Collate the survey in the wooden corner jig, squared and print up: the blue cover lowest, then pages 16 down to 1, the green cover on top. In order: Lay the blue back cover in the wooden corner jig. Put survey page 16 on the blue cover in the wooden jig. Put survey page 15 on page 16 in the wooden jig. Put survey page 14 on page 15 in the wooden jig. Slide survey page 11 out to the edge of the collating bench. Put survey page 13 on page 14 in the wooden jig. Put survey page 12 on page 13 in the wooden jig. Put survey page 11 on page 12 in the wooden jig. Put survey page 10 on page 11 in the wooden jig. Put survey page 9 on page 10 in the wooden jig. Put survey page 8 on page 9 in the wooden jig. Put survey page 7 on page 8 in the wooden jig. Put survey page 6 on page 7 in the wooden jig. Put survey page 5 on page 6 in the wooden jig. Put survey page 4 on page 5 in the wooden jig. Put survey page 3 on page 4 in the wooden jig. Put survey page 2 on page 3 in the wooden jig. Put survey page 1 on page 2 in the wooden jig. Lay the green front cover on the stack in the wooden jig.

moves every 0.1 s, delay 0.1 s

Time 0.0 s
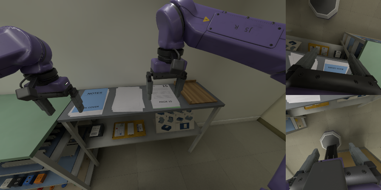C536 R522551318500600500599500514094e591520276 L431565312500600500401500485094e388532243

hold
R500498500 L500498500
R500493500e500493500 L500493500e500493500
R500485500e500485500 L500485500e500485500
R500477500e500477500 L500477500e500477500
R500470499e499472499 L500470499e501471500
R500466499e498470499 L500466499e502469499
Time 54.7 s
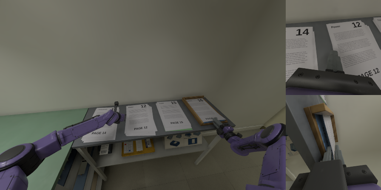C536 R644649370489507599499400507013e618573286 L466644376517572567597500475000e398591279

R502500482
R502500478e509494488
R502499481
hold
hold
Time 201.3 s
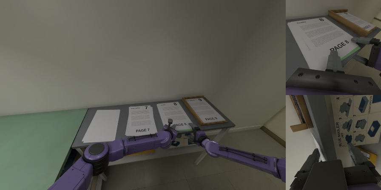C536 R596666360488545588506589455091e632583258 L561652358555545570579501438000e456604287

R458500497 L463499553
R458501497 L465501552
R457500497 L471501543
R459500497e491508520 L477502532500499500500
R469501497e493507515 L485503520
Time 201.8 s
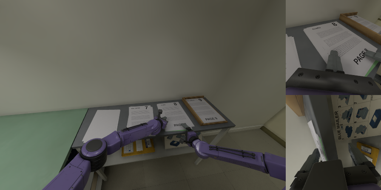C536 R580666359488545588506589455091e630585265 L548651377554546570579500439000e455600289

R482504498e495506510 L492506510
R493506499e497505505 L498511504
R498507500 L500515501
L500512500
R501503498
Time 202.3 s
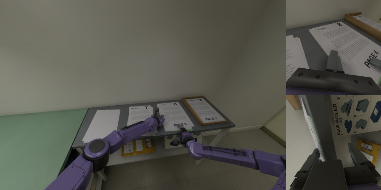C536 R572667358488545588506589455091e628587269 L545654382554546570579500439000e458601288

R505503493
R511503486
R517503478
R521503472 L499508500
R522504470 L499508500498500501500
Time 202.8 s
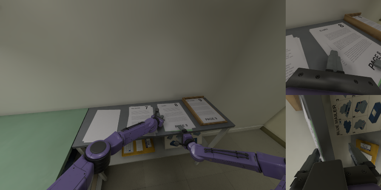C536 R575667355488545589506589456092e630587267 L545654383554545571579500439000e459602289

R522504470
R518504476
R514504482
R508503491
R505501497500500500500 L499506500
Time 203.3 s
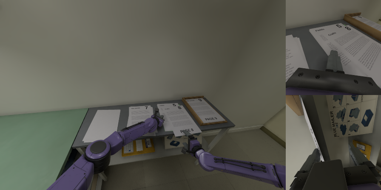C536 R582668345488545589507589456091e633584258 L545654383555545571579500439000e459602289

R505494503505499501500 L499499500
R508484507512497502494 L498490500
R511477509517495503500 L493482497
R512473508520494504465 L486476494
R512475507521494504500 L480474491
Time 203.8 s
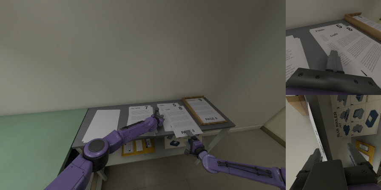C536 R584664344485536592506593464085e634583254 L544652382554546570579500439000e456599289

R510480507520494504500 L478475490
R507488505515495503500 L484482493
hold
hold
R501499500502500501460 L499498499
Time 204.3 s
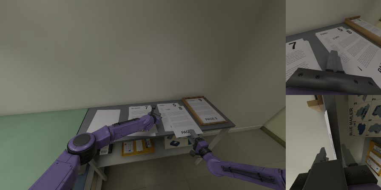C536 R588657347477514596504599487050e634583255 L538644379554547570579500439000e444595292

R501500500501500500460
R500500500500500500462
hold
hold
hold
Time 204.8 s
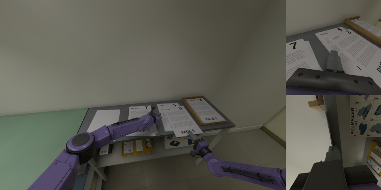C536 R588657347477512597503599488002e634584255 L538644379554547570579500439000e443595292

R500478503501500500500
R500457507
R500438512502501500500
R501432516
R501431520
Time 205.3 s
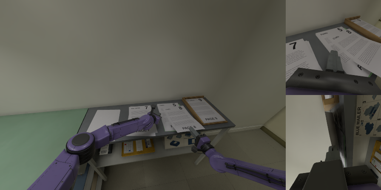C536 R588645350478511597503599489002e635580249 L537644379554547570579500439000e443595292

R503431523501501501500
R503431525501501501500
R504431525502502501500e500491487 Le500501500
R505430524503502501500
R506431524504502501500
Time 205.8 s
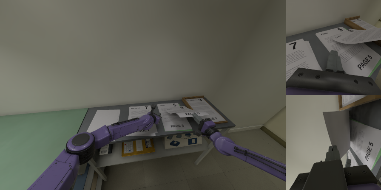C536 R590618359480510597502600490002e636577238 L537644379554547570579500439000e443595292

R509431525506503501500
R513432526507503501500
R521437528510503502500
R530444530513502502500
R544459530515502503500
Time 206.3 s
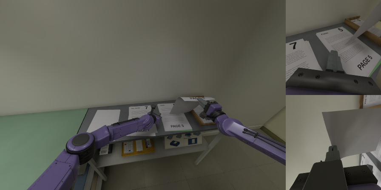C536 R595592369483501599500600499002e636575238 L538644379554546570579500439000e443595292

R555473528514502502500
R563487524511503502500e500508511
R564495524507504501500
R557500533
R548500545503503500500
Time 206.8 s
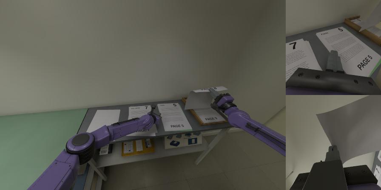C536 R616584380486485598498599515002e635578243 L537644379554547570579500439000e443595292

R539501556502501500500
R533502562502500500500
R535502561501498500500
R538503553500497500500
R537514530498496500500
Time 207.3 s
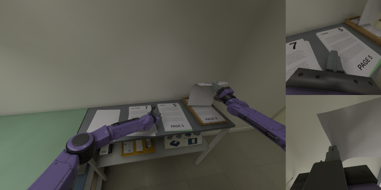C536 R632584401486482597498598518002e632578263 L537644379554547570579500439000e443595292

R532528504495496500500
R523538477493497499500
R517542458493497499500
R512542447493498499500
R508543443493498499500
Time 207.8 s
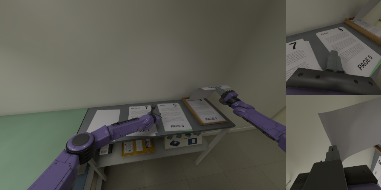C536 R643595399482489598498599511002e629578269 L537644379554547570579500439000e443595292

R506547444493498499500
R505551447493498498500
R505555451493498498500
R505558455493499498500
R505562459493499499500
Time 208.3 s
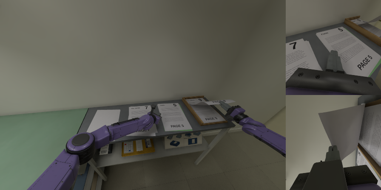C536 R646614378480499598500600501002e634580252 L537644379554547570579500439000e443595292

R504564463494499499500
R504566467495499499500
R504564471496500499500
R503555477
R502542483
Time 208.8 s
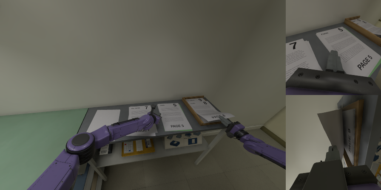C536 R648639365479506598501600494002e634581251 L537644379554547570579500439000e443595292

R501525490
R501513495
hold
hold
hold
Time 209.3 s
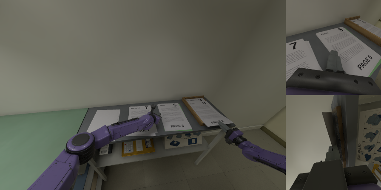C536 R648648361480507598502600494002e633583256 L537644379554547570579500439000e443595292

hold
R496500510
R493499519
R491499528
R491499530
R491500525499500500500e494506517
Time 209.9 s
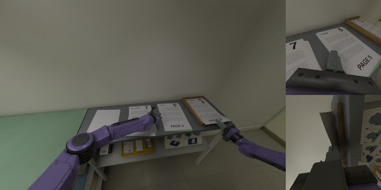C536 R646648367479507598502600494002e632584260 L537644379554547570579500439000e443595292

R492500518499499500500
R494500512
R496499508
R498499506500500500500
R500500503500501500511
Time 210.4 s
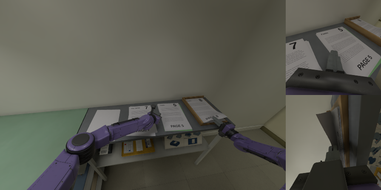C536 R644648373479507597502600493002e630585265 L537644379554547570579500439000e443595292

hold
hold
hold
hold
R501500496
R501500493
